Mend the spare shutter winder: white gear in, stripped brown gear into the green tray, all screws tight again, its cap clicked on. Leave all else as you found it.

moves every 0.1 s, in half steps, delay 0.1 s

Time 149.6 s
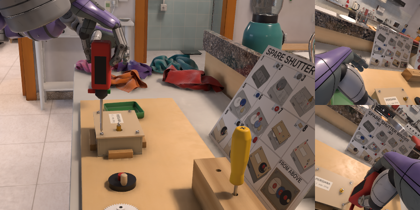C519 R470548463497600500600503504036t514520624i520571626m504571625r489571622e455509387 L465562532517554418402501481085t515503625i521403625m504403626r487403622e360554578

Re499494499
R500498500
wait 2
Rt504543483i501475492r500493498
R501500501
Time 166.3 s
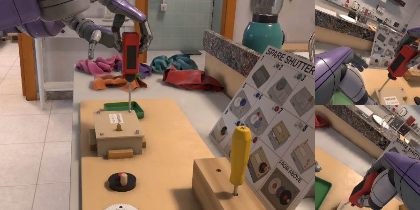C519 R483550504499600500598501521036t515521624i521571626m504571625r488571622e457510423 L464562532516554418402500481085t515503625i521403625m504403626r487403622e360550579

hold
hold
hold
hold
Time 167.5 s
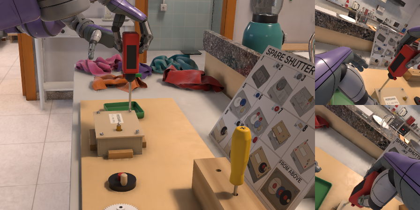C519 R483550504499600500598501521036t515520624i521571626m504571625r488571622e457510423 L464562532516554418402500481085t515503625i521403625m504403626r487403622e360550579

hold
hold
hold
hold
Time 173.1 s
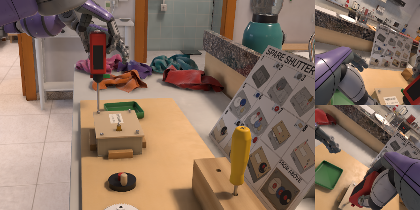C519 R462550500498600500598502521036t515521624i521571626m504571625r488571622e456507421 L464562532516554418402500481085t515503625i521403625m504403626r487403622e360550579

hold
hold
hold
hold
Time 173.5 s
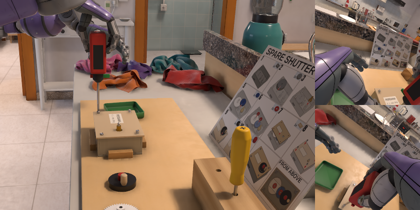C519 R462550500498600500598502521036t515521624i521571626m504571625r488571622e456507421 L464562532516554418402500481085t515503625i521403625m504403626r487403622e360550579

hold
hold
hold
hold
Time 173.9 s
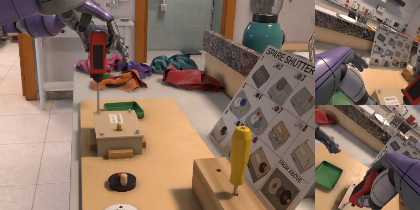C519 R462550500498600500598502521036t515520624i521571626m504571625r488571622e456507421 L464562532516554418402500481085t515503625i521403625m504403626r487403622e360550579

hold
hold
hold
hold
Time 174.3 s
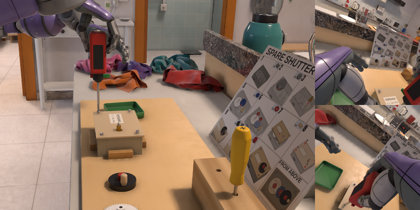C519 R462550500498600500598502521036t515520624i521571626m504571625r488571622e456507421 L464562532516554418402500481085t515503625i521403625m504403626r487403622e360550579

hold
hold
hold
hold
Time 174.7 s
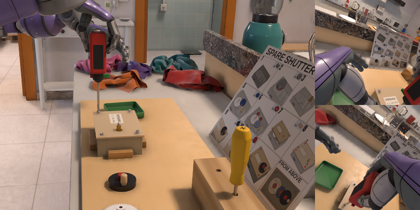C519 R462550500498600500598502521036t515520624i521571626m504571625r488571622e456507421 L464562532516554418402500481085t515503625i521403625m504403626r487403622e360550579

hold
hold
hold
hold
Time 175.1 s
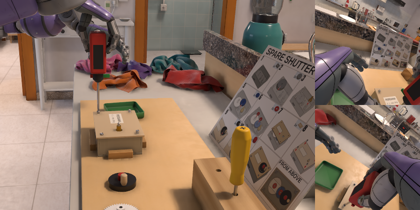C519 R462550500498600500598502521036t515521624i521571626m504571625r488571622e456507421 L464562532516554418402500481085t515503625i521403625m504403626r487403622e360550579

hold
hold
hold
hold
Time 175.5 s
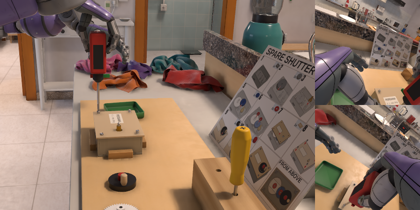C519 R462550500498600500598502521036t515520624i521571626m504571625r488571622e456507421 L464562532516554418402500481085t515503625i521403625m504403626r487403622e360550579

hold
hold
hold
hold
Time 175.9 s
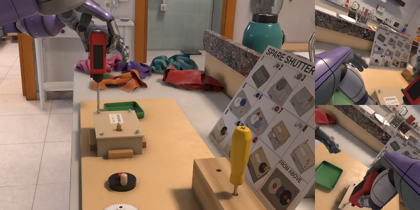C519 R462550500498600500598502521036t515520624i521571626m504571625r488571622e456507421 L464562532516554418402500481085t515503625i521403625m504403626r487403622e360550579

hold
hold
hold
R499496499
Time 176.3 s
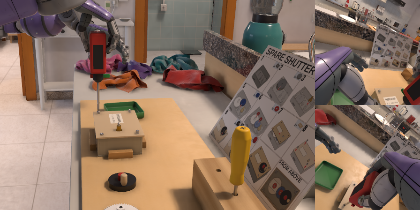C519 R462550500498600500598502521036t515520624i521571626m504571625r488571622e456507421 L464562532516554418402500481085t515503625i521403625m504403626r487403622e360550579

R502480493
R507470466
R512468435
R516480407
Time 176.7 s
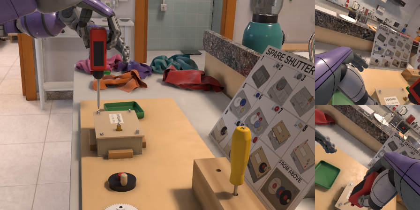C519 R463546495497600500598503521036t515521624i521571626m504571625r488571622e456506418 L465562532516554417402500481085t515503625i521403625m504403626r487403622e360550579

R519492396
R521498389e492506383
R518500395
R514510420499500499500
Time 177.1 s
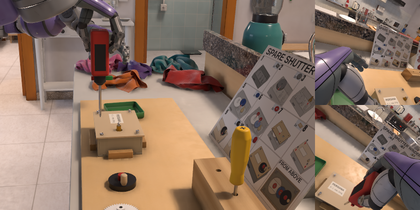C519 R467545473498600500598502521036t515521624i521571626m504571625r488571622e456506396 L465562532516554417402500481085t515503625i521403625m504403626r487403622e360550579

R510520448t504543482
R505516476
hold
hold
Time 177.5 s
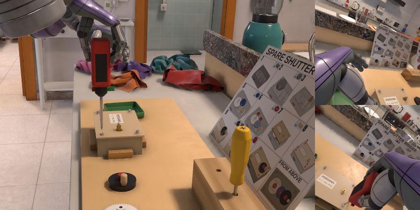C519 R469548463498600500598502521036t515521624i521571626m504571625r488571622e454510383 L465562532516554418402500481085t515503625i521403625m504403626r487403622e360550579

hold
R499500499
R500504497
R500506497
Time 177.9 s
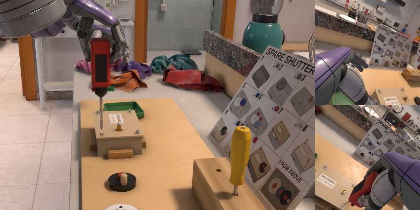C519 R469548463498600500598502521036t515521624i521571626m504571625r488571622e454510383 L465562532516554418402500481085t515503625i521403625m504403626r487403622e360550579

R500506500
R499508501
R499512501
R500512500
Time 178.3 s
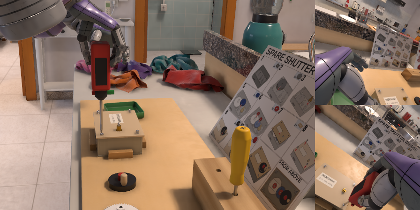C519 R469550463498600500598502521036t515521624i521571626m504571625r488571622e455511383 L465562532516554418402500481085t515503625i521403625m504403626r487403622e360550579

R500512500
R499510499
hold
hold
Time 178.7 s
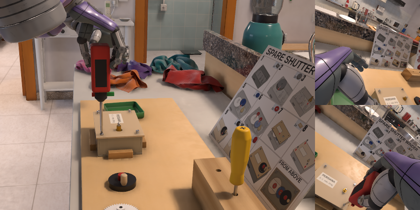C519 R469551463499600500598501521036t515521624i521571626m504571625r488571622e455512383 L464562532516554418402500481085t515503625i521403625m504403626r487403622e360550579

hold
hold
hold
hold
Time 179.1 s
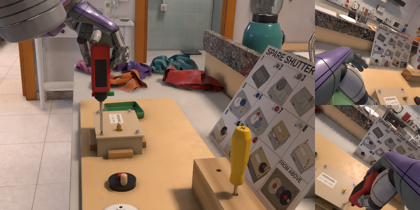C519 R469551463499600500598501521036t515521624i521571626m504571625r488571622e455512383 L464562532516554418402500481085t515503625i521403625m504403626r487403622e360550579

hold
hold
hold
hold
